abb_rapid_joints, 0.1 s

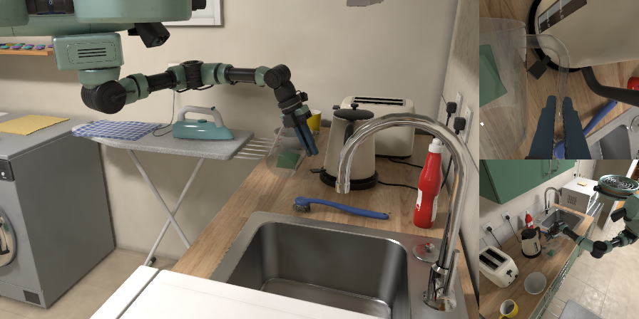R joints -21 94 88 82 94 67 -87, 598 -246 1028, 31 -32 -90, 35 -84 42, 9. Torso joints 591. Camera -61 -1167 1447, 39 85 -37, 91 -42 -2
MoveAbsJ [-20.8,93.8,88.2,81.6,94.0,66.9,-87.2], vmax, fine, tool0;
g_MoveTo 9.2;
Set_torso [590.7];

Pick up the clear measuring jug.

MoveAbsJ [-20.6,97.5,91.8,89.7,101.9,66.9,-96.0], vmax, fine, tool0;
g_MoveTo 0.0;
